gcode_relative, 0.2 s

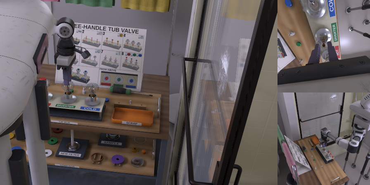R 585 -195 1002, -1 1 -100, -99 17 1, 22. Base. Camera -644 -339 1700, 85 -10 -52, -8 -99 7

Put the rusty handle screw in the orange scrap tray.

G91 G1 X0.0 Y0.0 Z0.0 A0.0 B0.0 C0.0 S18.0
